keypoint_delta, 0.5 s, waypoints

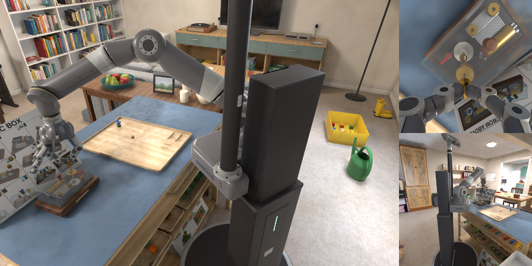R -524 637 806, 0 100 0, -92 0 -38, 0, tips 0 -14 172, 30 113 167, 0 9 173, -30 115 165. Base. Camera 1566, 0 54 84, 100 0 0

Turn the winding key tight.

R500499501499500479504500519t500505500i500487508m500495500r500485510 B500500500
